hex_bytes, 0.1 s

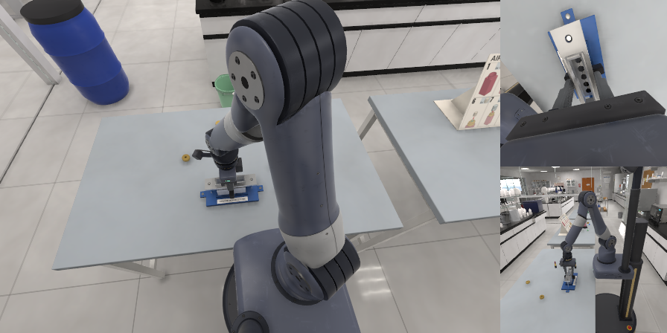R -67 648 342, 1 100 0, -12 0 99, 41. Base. Head -7 58. Camera 735, 0 85 52, 100 0 0

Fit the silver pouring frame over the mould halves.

801803810800800800B71800800800800800
